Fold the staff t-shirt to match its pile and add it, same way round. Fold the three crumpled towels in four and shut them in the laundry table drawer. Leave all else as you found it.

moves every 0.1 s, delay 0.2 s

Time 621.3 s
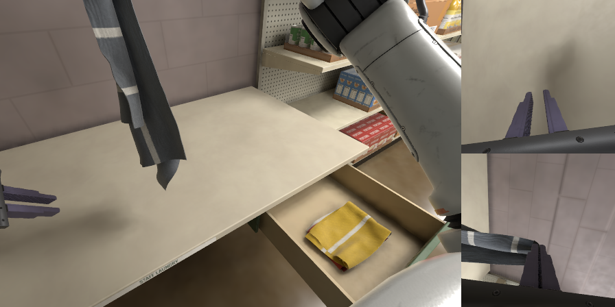C538 R453481349464521591489402518002e533504321 L396606338514582556547544424022e393576230 E469538

E602449
E592454
E562469
hold
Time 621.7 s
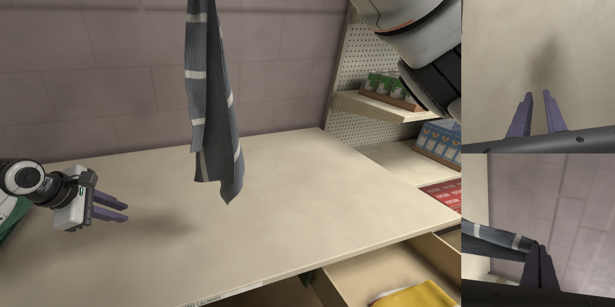C527 R501485356500521598496402521002e565509300 L444610367533582547516544412022e401581267 E491527

hold
hold
hold
hold
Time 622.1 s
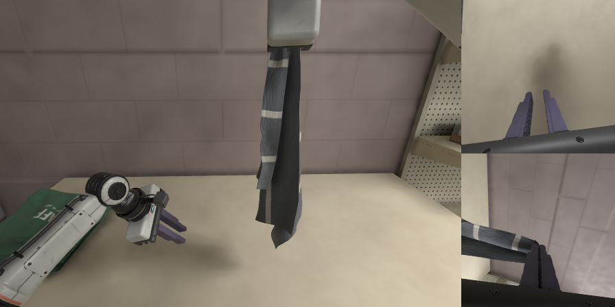C522 R521487353516521597500402521002e576510288 L467612373540582541502544410022e409583282 E500522

hold
hold
hold
hold
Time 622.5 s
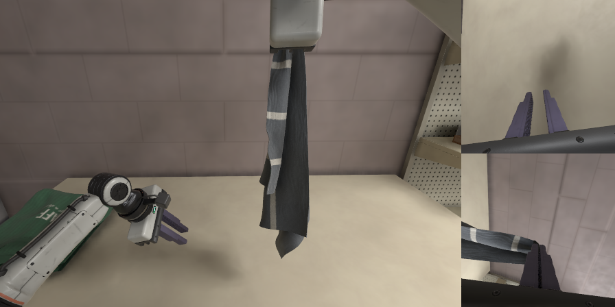C522 R521487353516521597500402521002e576511288 L467612373540582541501544410022e409583282 E500522

hold
hold
hold
hold
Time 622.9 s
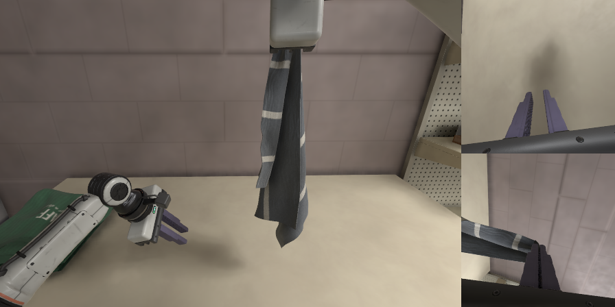C522 R521487353516521597500402521002e576511288 L467612373540582541501544410022e409583282 E500522

hold
hold
hold
hold
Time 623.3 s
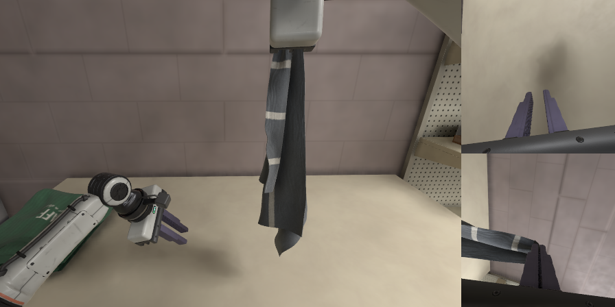C522 R521487353516521597500402521002e576511288 L467612373540582541501544410022e409583282 E500522

hold
hold
hold
hold
